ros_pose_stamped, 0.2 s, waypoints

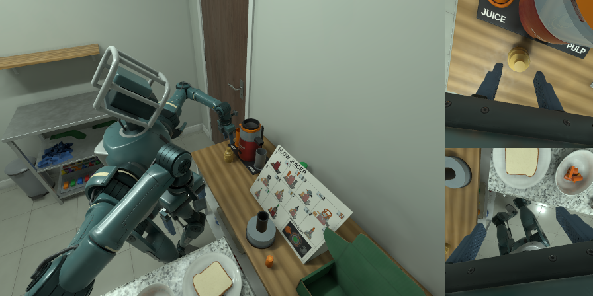R 299 -258 405, 0 0 -100, -45 -89 0, 110. L 306 404 158, 10 7 -99, 69 -72 1, 50. Base. Camera 476 -579 939, -16 75 -65, 98 18 -4
right_pose: {position: {x: 0.2993, y: -0.2584, z: 0.4049}, orientation: {x: 0.972, y: -0.234, z: 0.002, w: 0.002}}
right_gripper: {position: 0.1100}
left_pose: {position: {x: 0.3058, y: 0.4036, z: 0.1577}, orientation: {x: -0.926, y: -0.372, z: -0.059, w: 0.017}}
left_gripper: {position: 0.0498}
base: {forward: 0.0000, left: 0.0000, turn_left: 0.000}

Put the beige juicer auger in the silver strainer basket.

right_pose: {position: {x: 0.2991, y: -0.2581, z: 0.4047}, orientation: {x: 0.972, y: -0.234, z: 0.002, w: 0.002}}
left_pose: {position: {x: 0.3023, y: 0.3960, z: 0.1296}, orientation: {x: -0.944, y: -0.322, z: -0.070, w: 0.025}}
base: {forward: -0.0001, left: 0.0001, turn_left: 0.000}
